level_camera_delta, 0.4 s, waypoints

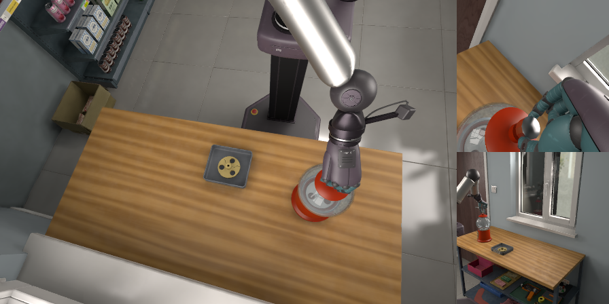R 187 610 143, 0 100 0, -1 0 -100, 12, tips 15 28 124, 15 66 125, 7 45 62, -10 43 56, -22 41 51. Base. Camera 939, -13 93 35, 99 14 0

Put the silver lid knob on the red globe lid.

R500508500500500500488t501512497i502490497m500500500r500500500l501500500
